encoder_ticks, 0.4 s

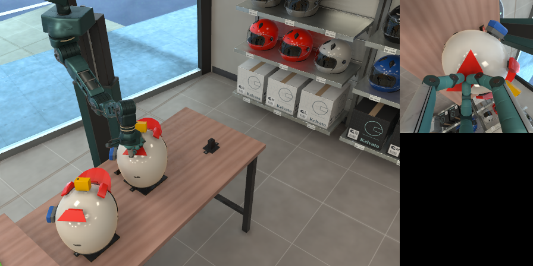R joints -51 61 61 -12 -109 -143, 402 430 295, -39 -6 -92, -91 -14 40, 4, tips 0 -13 149, 8 4 147, -8 5 148. Torso joints 690. Base. Camera 1604 1019 1424, -76 -18 -62, -23 97 -1
1465,2737,2744,1915,809,425,4,0,-13,149,8,4,147,-8,5,148,690,0,0,2048

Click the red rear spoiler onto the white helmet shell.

1487,2828,2634,1923,827,413,60,0,-43,153,37,21,152,-37,21,153,690,0,0,2048
